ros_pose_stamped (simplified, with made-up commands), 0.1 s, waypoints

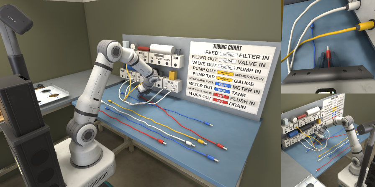R 595 102 16, 9 59 -80, 99 -15 0, 22. Camera -255 -664 531, 68 61 -40, 66 -75 -2
pose: {position: {x: 0.5948, y: 0.1023, z: 0.0156}, orientation: {x: -0.718, y: -0.620, z: -0.241, w: 0.206}}
gripper: {position: 0.0224}

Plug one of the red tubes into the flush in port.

pose: {position: {x: 0.5950, y: 0.1022, z: 0.0149}, orientation: {x: -0.720, y: -0.617, z: -0.242, w: 0.204}}
gripper: {position: 0.0004}
